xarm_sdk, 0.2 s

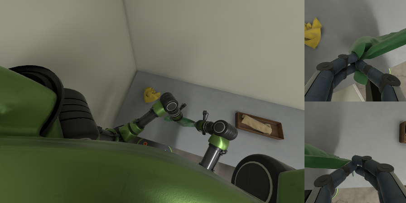R 345 -234 1083, 40 -18 -90, 17 -95 27, 0, tips 0 -5 146, 12 3 146, -12 6 147. L 345 -48 1078, 25 1 -97, -54 -83 -15, 0, tips 0 9 145, 12 -4 147, -12 -4 146. Base. Head 18 66. Camera 88 17 1804, 39 13 -91, 30 -95 0
right.set_servo_cartesian([345.1, -234.3, 1082.8, 163.3, -20.1, 16.1])
right.set_gripper_position(0)
right.move_thumb(0.0, -4.9, 145.8)
right.move_index(11.5, 2.6, 146.0)
right.move_middle(-11.5, 5.8, 146.9)
left.set_servo_cartesian([344.6, -47.6, 1077.7, -171.2, -11.9, -34.7])
left.set_gripper_position(0)
left.move_thumb(0.0, 9.1, 145.2)
left.move_index(11.5, -3.9, 147.0)
left.move_middle(-11.5, -4.3, 146.2)
base.move(0.0, 0.0, 0.0)
head.move(17.8, 65.6)

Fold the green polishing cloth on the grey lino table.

right.set_servo_cartesian([362.4, -237.9, 1067.2, 163.3, -18.1, 16.1])
right.set_gripper_position(3)
right.move_thumb(0.0, 4.5, 141.4)
right.move_index(11.5, -2.0, 144.1)
right.move_middle(-11.5, -2.3, 143.4)
left.set_servo_cartesian([362.0, -51.1, 1058.3, -171.8, -10.9, -35.4])
left.move_thumb(0.0, 0.5, 141.6)
left.move_index(11.5, 3.6, 143.8)
left.move_middle(-11.5, 1.6, 143.6)
base.move(-0.1, -0.1, 0.0)
